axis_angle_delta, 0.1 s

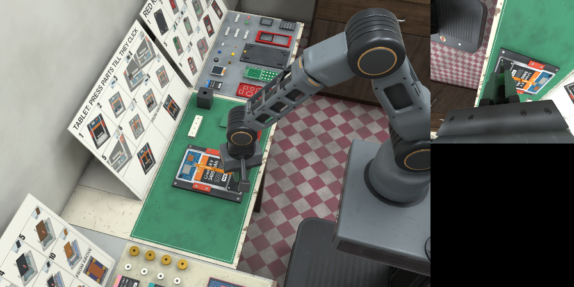R 442 88 113, 0 0 -100, 86 51 0, 13. Base. Camera 294 742 1121, 19 -57 -80, -96 -30 -1

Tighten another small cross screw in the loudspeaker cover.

position: 0.0 0.0 0.0; gripper: 0.7
base: 0.0 0.0 0.0
